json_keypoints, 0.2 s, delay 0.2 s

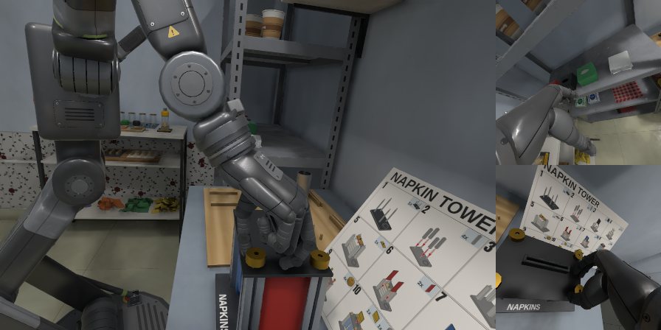R 219 -615 190, 0 0 -100, 76 -65 0, 35, tips 14 19 125, 23 69 125, 6 70 126, -10 40 66, -21 40 59. L 338 426 400, 0 0 -100, -100 0 0, 96, tips 15 12 123, 21 -106 124, 4 -106 125, -13 -107 122, -28 -104 102. Base. Camera 39 -859 399, 46 83 -30, 88 -46 9
{"right": {"points": [219.3, -615.2, 309.9, 197.7, -597.4, 190.0, 239.8, -633.5, 189.9], "thumb": [14.3, 18.9, 124.9], "index": [23.2, 69.1, 125.5], "middle": [6.1, 69.7, 125.6], "ring": [-9.8, 40.5, 65.8], "little": [-21.4, 39.7, 59.0]}, "left": {"points": [338.0, 425.9, 520.1, 280.2, 426.0, 400.0, 396.2, 426.1, 400.1], "thumb": [15.0, 12.0, 123.1], "index": [21.1, -105.6, 124.2], "middle": [4.0, -106.2, 125.3], "ring": [-12.6, -106.9, 121.5], "little": [-28.2, -104.4, 102.2]}, "base": [0.0, 0.0, 0.000]}

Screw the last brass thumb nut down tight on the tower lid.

{"right": {"points": [228.9, -633.2, 310.8, 211.1, -618.7, 190.7, 246.4, -648.9, 190.8], "thumb": [15.5, 27.5, 124.0], "index": [23.3, 69.5, 125.5], "middle": [6.0, 70.1, 125.6], "ring": [-9.8, 40.5, 65.2], "little": [-21.2, 38.7, 59.2]}, "left": {"points": [338.7, 426.1, 519.8, 280.7, 426.3, 399.8, 396.7, 426.4, 399.8]}, "base": [0.1, 0.1, 0.001]}
